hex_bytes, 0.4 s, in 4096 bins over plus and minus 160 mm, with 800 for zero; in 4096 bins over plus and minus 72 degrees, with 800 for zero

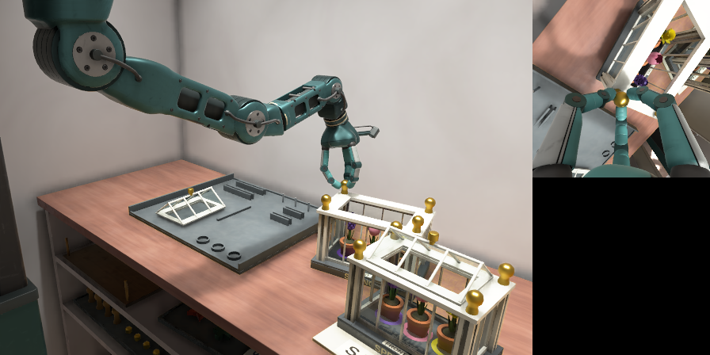R 210 388 1054, 14 94 -32, -46 -22 -86, 19, tips 0 -18 152, 16 9 153, -15 9 152. Base. Camera 573, 1 34 94, 100 -2 0

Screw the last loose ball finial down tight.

7FE7F98007CE7D48C4F8B800800800800800800800800800800800800
